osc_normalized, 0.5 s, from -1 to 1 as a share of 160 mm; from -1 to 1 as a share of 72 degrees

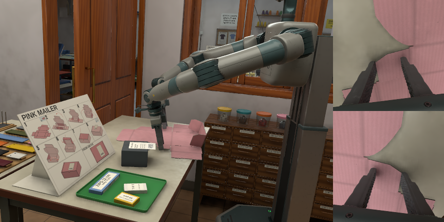R 633 -174 20, -21 11 -97, -4 -99 -11, 51. L 633 153 20, -20 -12 -97, 5 -99 11, 51. Base. Camera 566 1508 535, 4 -97 -24, -100 -5 6

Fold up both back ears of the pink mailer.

[0.001, 0.057, 0.162, 0.102, 0.062, 0.021, 0.22, 0.001, -0.058, 0.164, -0.100, 0.059, -0.020, 0.22, 0.000, 0.000, 0.000]
